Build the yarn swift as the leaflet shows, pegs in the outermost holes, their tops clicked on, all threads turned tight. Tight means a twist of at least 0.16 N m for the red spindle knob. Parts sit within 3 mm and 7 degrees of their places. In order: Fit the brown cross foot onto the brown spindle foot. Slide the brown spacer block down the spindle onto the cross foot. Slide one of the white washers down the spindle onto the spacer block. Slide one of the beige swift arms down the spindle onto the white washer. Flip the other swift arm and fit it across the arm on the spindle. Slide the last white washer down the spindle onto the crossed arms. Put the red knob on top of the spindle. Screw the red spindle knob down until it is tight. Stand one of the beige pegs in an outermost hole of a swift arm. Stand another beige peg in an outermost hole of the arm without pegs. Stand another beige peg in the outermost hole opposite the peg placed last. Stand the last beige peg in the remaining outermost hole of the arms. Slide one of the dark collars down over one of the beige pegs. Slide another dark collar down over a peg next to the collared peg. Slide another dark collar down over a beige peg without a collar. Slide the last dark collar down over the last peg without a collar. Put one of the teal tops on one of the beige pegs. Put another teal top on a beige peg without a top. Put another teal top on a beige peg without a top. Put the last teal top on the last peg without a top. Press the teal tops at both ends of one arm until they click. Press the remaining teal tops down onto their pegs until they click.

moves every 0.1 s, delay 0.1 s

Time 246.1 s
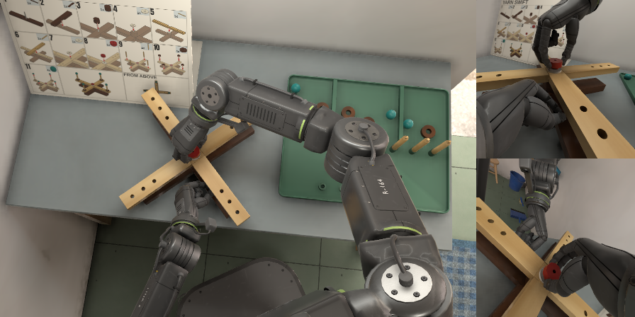C575 R479758323499600498425497434023t512520604i520556605m505556605r492533551l482533546e555695304 L487774303557571541558500418000t515467604i514456604m506463561r492466555l482467549e447725199

R501500499500524500500t503521494r500501498l500501498
R501500499500525500500
R501500500500525501500t505520495i498492498
R500500500500526501500
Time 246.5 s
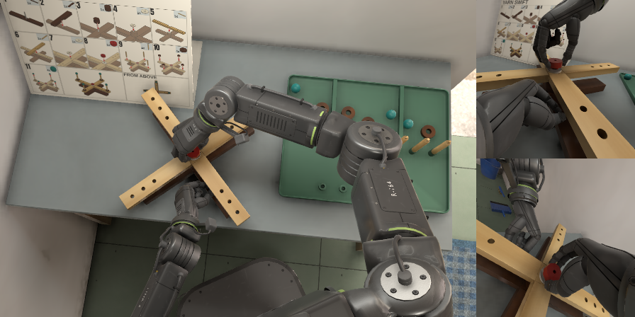C575 R479758322498600498411498454023t510520604i521556605m505557605r492534548l482534543e562696303 L487774303557571541558500418000t515467604i514456604m506463561r492466555l482467549e447725199

R500500500500526500500t507519495r499501499l500501499e518500496
R500500500500526500500
R500500500500525500500
R500500501500520501500
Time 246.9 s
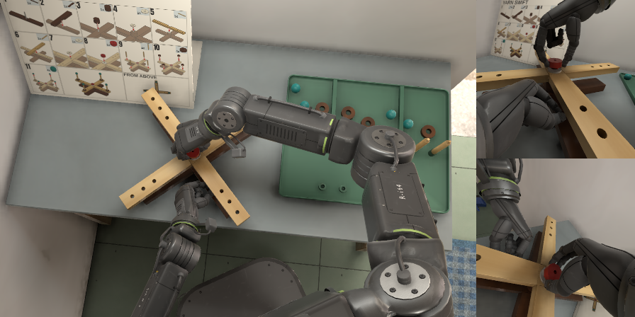C575 R479758322498600499402498479023t510521604i520555605m505558605r491535547l482535543e567697302 L487774303557571541558501418000t515467604i514456604m506463561r492466555l482467549e447725199

R500500501500516501500r500501500
R500500501500512500500
R501500501500510500500
R500500500500498500500 L500500500500500500500
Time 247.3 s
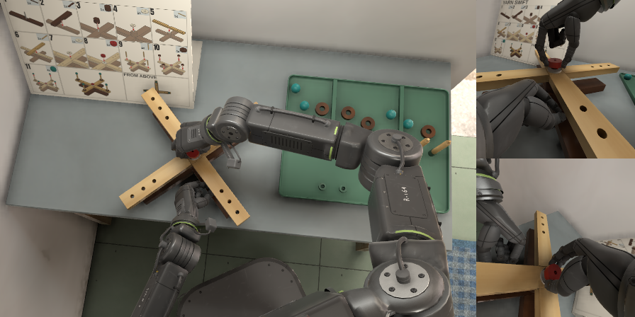C575 R479758322497600499400497498022t510521604i520555605m505558605r491536547l482535542e570698300 L487774303557571541558501418000t515467604i514456604m506463561r492466555l482467549e447725199

Rt509518495i499494498m499488495
hold
Lt498502500m500500501
hold
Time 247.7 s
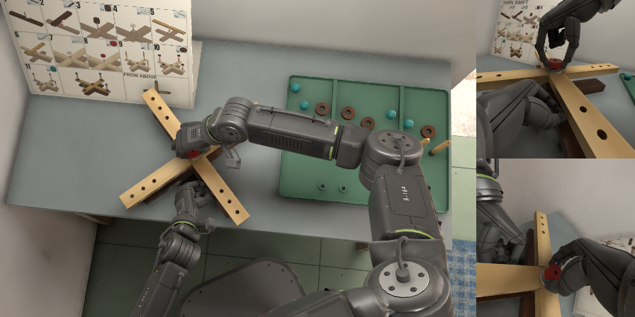C575 R479758322497600498400497497022t511521604i520554605m505557605r491536547l482535542e570698300 L487774304557571541558501418000t515468604i514454605m506463561r492466555l482467549e447725199

R500500500500502500500t508519494i498494498
R500500500500506500500 L500501499
R500500500500511500500 L500502499
R500500500500514500500t508520494i498493498m499487495 L500503499
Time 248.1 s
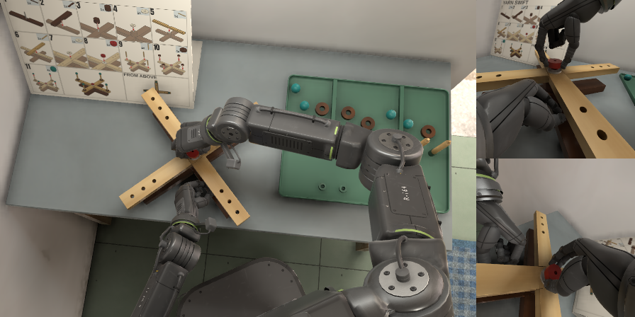C575 R478758322497600498400497499022t511521604i520554605m505557605r491536547l482535542e570698300 L487774304557571541558501418000t514468604i514454605m506463562r492466555l482467549e447725199

R500499501500515500500 L500504499
R500499501501511500500t508521493
hold
hold
